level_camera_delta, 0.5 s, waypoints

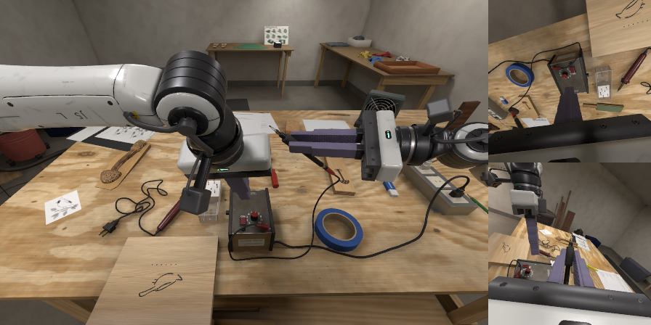R 107 221 341, -92 19 35, 28 -29 91, 18. L 1 306 279, 19 92 35, -98 17 11, 0. Base. Head 0 39. Camera 470, 0 63 78, 100 0 0

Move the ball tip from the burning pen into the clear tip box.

R500501500500500500482 L503392551483540446501 B500500500
